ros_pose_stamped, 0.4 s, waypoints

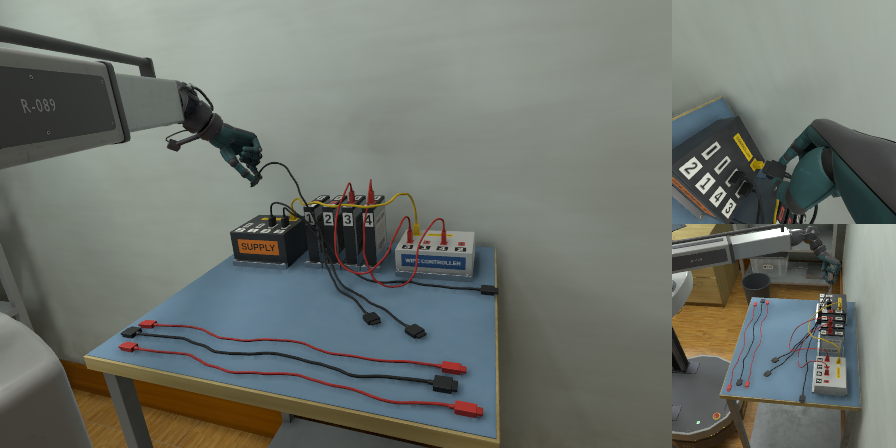R 820 191 212, -2 -51 -86, 100 1 -3, 2, tips 14 32 121, 16 65 123, 7 33 70, -8 29 64, -17 30 57. Base. Camera 1 -329 386, 88 35 -31, 34 -94 -9
pose: {position: {x: 0.8200, y: 0.1915, z: 0.2119}, orientation: {x: 0.675, y: 0.689, z: -0.195, w: 0.178}}
gripper: {position: 0.0019}
thumb: {thumb_x: 0.0137, thumb_y: 0.0322, thumb_z: 0.1213}
index: {index_x: 0.0156, index_y: 0.0652, index_z: 0.1226}
middle: {middle_x: 0.0071, middle_y: 0.0329, middle_z: 0.0702}
ring: {ring_x: -0.0080, ring_y: 0.0288, ring_z: 0.0641}
little: {little_x: -0.0171, little_y: 0.0304, little_z: 0.0568}
base: {forward: 0.0000, left: 0.0000, turn_left: 0.000}

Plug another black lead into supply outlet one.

pose: {position: {x: 0.8198, y: 0.1927, z: 0.1422}, orientation: {x: 0.645, y: 0.649, z: -0.296, w: 0.274}}
gripper: {position: 0.0000}
thumb: {thumb_x: 0.0167, thumb_y: 0.0492, thumb_z: 0.1143}
index: {index_x: 0.0176, index_y: 0.0492, index_z: 0.1186}
middle: {middle_x: 0.0071, middle_y: 0.0330, middle_z: 0.0696}
ring: {ring_x: -0.0078, ring_y: 0.0292, ring_z: 0.0633}
little: {little_x: -0.0163, little_y: 0.0306, little_z: 0.0578}
base: {forward: 0.0002, left: -0.0001, turn_left: 0.000}
